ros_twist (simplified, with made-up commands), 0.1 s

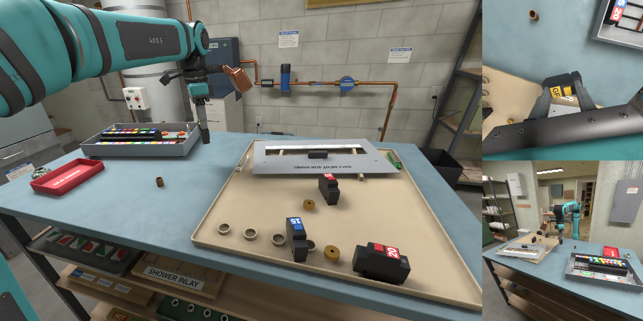R 612 234 1047, 0 -1 -100, 55 84 -1, 44. Base. Camera 191 -280 1268, 66 57 -49, 63 -78 -6

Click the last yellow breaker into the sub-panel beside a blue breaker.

twist: {linear: {x: 0.008, y: 0.240, z: 0.000}, angular: {x: 0.01, y: 0.02, z: -0.50}}
gripper: {position: 0.034}
cmd_vel: {linear: {x: 0.000, y: 0.000}, angular: {z: 0.00}}
